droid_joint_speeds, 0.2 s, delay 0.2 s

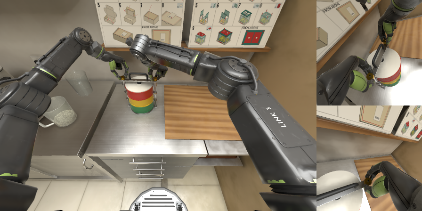R joints 100 -2 -90 60 59 -96 109, 622 21 224, 15 13 -98, 68 -73 0, 17, tips 15 31 123, 24 63 125, 6 63 124, -10 43 56, -22 42 51. L joints 88 32 -66 52 100 -78 -24, 632 198 226, -13 -13 -98, -69 72 0, 16, tips 15 -32 124, 24 -62 124, 6 -64 124, -10 -42 56, -22 -42 51. Torso joints 446. Base. Head 0 46. Camera 106 3 546, 69 0 -72, 0 -100 0

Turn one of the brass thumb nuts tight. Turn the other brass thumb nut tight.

[0.00, 0.00, 0.00, 0.01, 0.00, 0.00, 0.00, 0.99, 0.000, 0.016, -0.005, 0.000, -0.014, -0.005, 0.000, -0.015, 0.000, 0.000, 0.000, 0.000, 0.000, 0.000, 0.000, 0.00, 0.00, 0.00, 0.01, 0.00, 0.00, 0.02, 0.99, 0.000, 0.000, 0.000, 0.000, 0.000, 0.000, 0.000, 0.000, 0.000, 0.000, 0.000, 0.000, 0.000, 0.000, 0.000, 0.000, 0.000, 0.000, 0.00, 0.00, 0.00]
